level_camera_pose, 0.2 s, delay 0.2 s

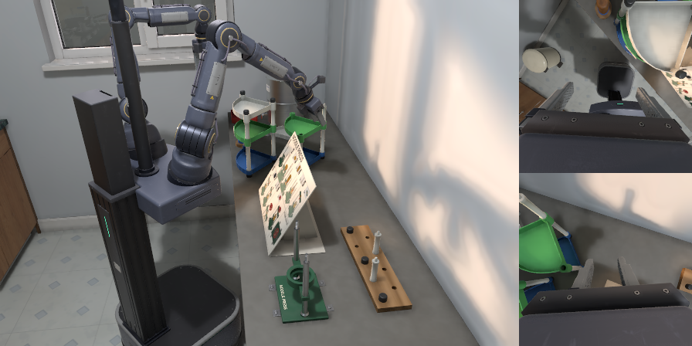R 213 638 1538, 46 85 27, 50 1 -86, 42. L -242 492 1792, 0 100 0, 71 0 -71, 110. Base. Camera 936, -1 49 87, 100 3 0
R553659635546585527550501414042 L440623698500600500571500429110 B500500500

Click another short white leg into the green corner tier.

R553661608545587520540500408042
